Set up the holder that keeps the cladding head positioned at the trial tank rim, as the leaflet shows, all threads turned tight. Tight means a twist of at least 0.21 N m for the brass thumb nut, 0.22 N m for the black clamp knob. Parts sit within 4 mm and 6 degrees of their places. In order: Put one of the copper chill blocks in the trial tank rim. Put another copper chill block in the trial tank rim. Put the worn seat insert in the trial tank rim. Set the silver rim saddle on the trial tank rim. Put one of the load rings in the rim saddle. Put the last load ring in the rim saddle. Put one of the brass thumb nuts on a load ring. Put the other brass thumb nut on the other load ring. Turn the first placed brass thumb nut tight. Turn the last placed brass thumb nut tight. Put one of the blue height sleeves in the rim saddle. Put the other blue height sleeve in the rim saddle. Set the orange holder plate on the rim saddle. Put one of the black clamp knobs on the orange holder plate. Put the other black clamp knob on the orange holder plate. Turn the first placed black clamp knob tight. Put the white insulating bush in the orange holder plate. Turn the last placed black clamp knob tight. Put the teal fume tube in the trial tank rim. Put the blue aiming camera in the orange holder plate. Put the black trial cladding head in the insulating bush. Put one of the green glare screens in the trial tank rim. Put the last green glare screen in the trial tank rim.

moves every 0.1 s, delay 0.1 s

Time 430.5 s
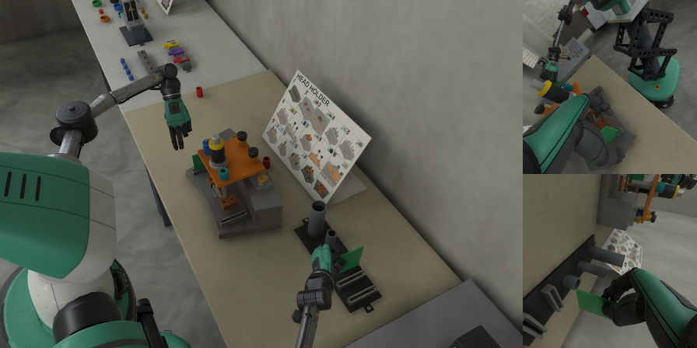C548 R550755408578548540454500589000t515539624i525554625m506554625r490542557l478542551e500714288 L431749519500600500472500596060t515491624i524415625m506416625r490460566l479461559e373699483

R436494518499500502500
R434498518499500502500
R433500519
R433500519499500501500e497521522
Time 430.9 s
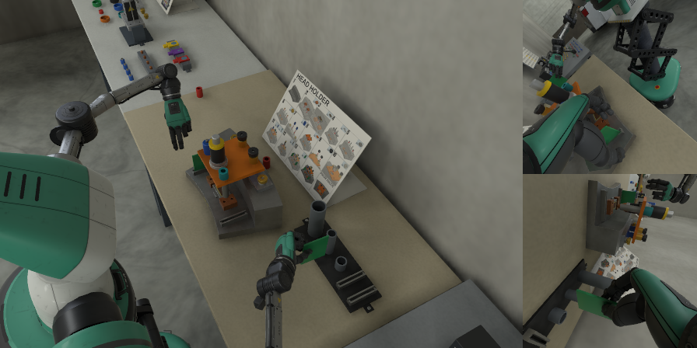C548 R525753415577550539455500589000t515539624i525554625m506554625r490542556l478542551e497725292 L431749519500600500472500596060t515491624i524415625m506416625r490460566l479461559e373699483

R433500520499500502500e497520528
R433500521499500502500e496521534
R434501523e493523541
R436500526499500501500 Le501497501
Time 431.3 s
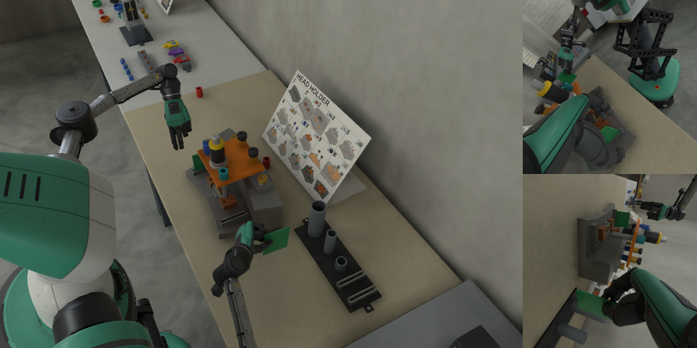C548 R498753423576552538455500589000t515539624i525554625m506554625r490542556l478542551e496733305 L431749519500600501472499596060t515491624i524415625m506416625r490460566l479461559e373699483

R439500531499500501500
R445500537499500502500
R456501541
R472502544499499501500
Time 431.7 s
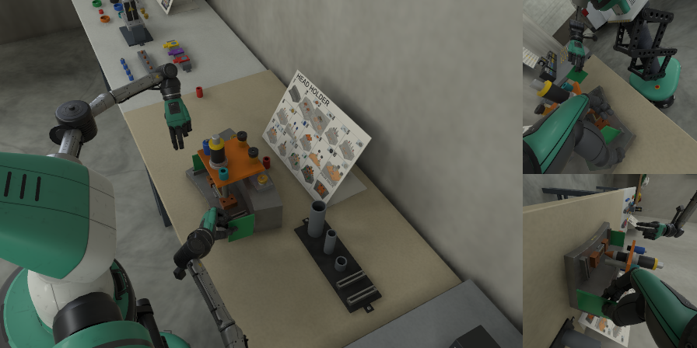C548 R476753437575554537456500590000t515539624i525554625m506554625r490542556l478542551e490740328 L431749519500600501472499596060t515491624i524415625m506416625r490460566l479461559e373698483

R485504541499499501500
R492507535 L500499500
R496510525
R498512514
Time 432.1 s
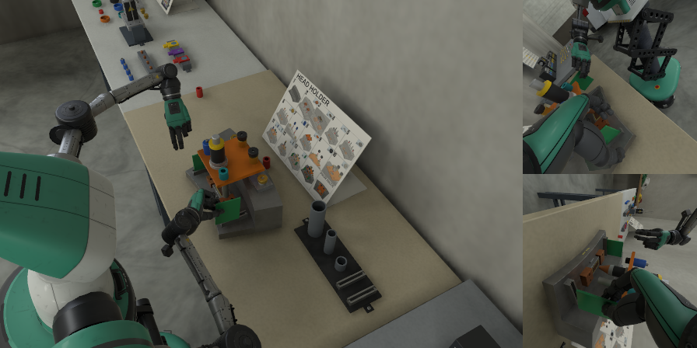C548 R469756453574556537455501589000t515539624i525554625m506554625r490542556l478542551e484740341 L431749519500600501472499596060t515491624i524415625m506416625r490460566l479461559e373698483

R500510506
hold
hold
Rt504520492i496488495r500501500
